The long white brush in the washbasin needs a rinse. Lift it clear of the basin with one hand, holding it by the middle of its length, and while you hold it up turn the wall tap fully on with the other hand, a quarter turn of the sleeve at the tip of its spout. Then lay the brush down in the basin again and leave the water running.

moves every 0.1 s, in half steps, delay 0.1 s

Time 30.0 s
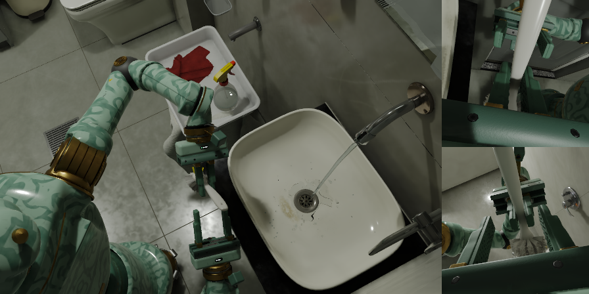C565 R474737319496441581593527525055e415771234 L474738331504563423406477476014e424730417

R501510484 L595538483527516481500
R499502496 L599548476527512479500
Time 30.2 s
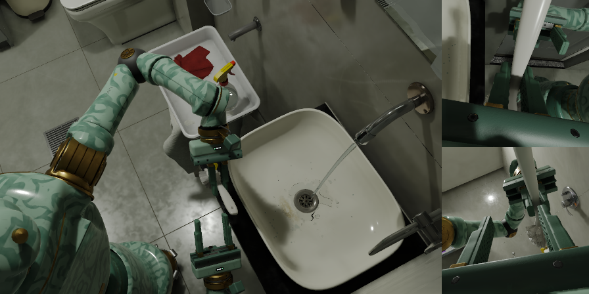C565 R474740316496441581593527525055e415771232 L484742330502570429403484481014e432717415

L598552474527510479500
L598554474527508479500
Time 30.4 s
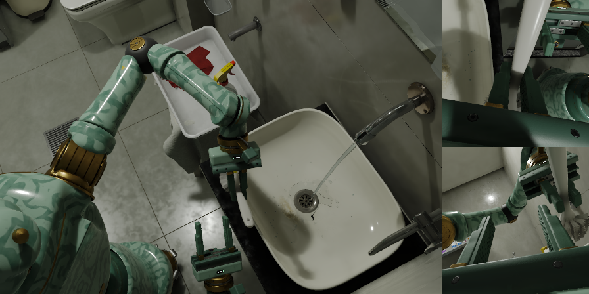C565 R474740316496441581593527525055e415771232 L492746328504575434402491484014e437710413

L596558475527506479500e579432428
L595560477528504477500e576460425
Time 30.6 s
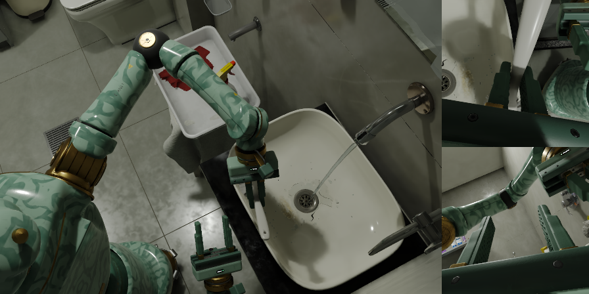C565 R474740316496441581593527525055e415771233 L503752326507581442401499487014e446698406

L594564479528502477500
L592568480530500478500
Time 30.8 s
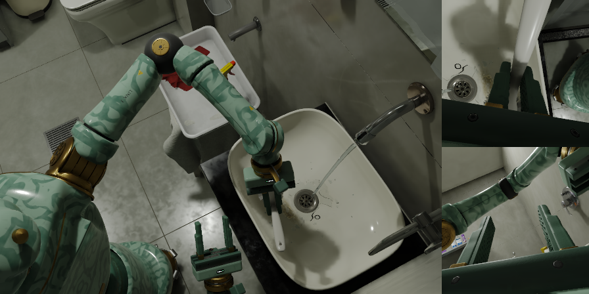C565 R474740316496441581593527525055e415771233 L515760323514587453401510490014e458692393

L588574485530498478500
L575574488527496479500
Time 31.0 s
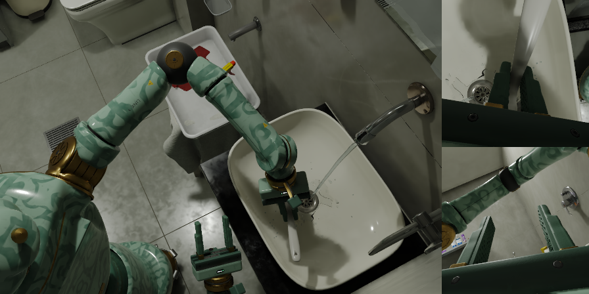C565 R474740316496441581593527525055e415771233 L525768321520591463402519492014e465691383

L553572491522496484500
L533564494514498490500
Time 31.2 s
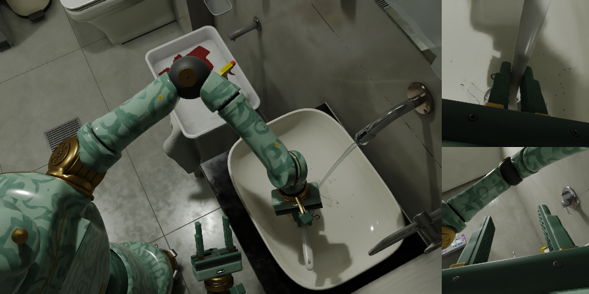C565 R474740316496441581593527525055e415771233 L532774320525592470403524493014e468692379

L518548495506498495500
L507534498
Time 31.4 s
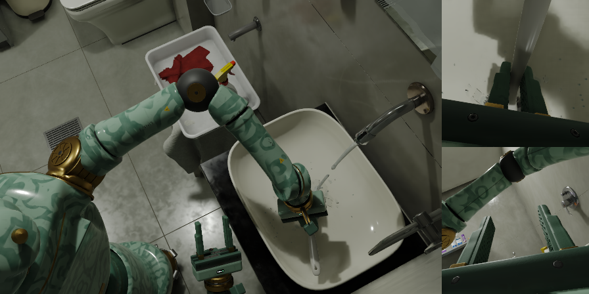C565 R474740316496441581593527525055e415771233 L536781319529593475404528494014e472694373

L503522497
L501514498
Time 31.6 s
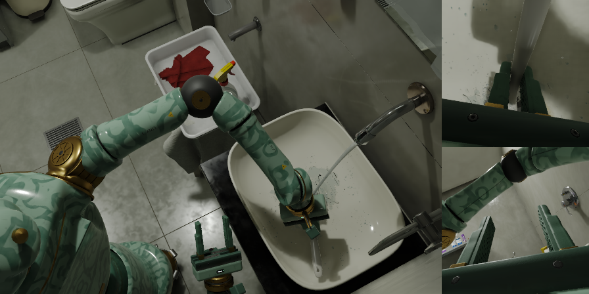C565 R474740316496441581593527525055e415771233 L537786319530593476404529493014e473697371

hold
L498500499
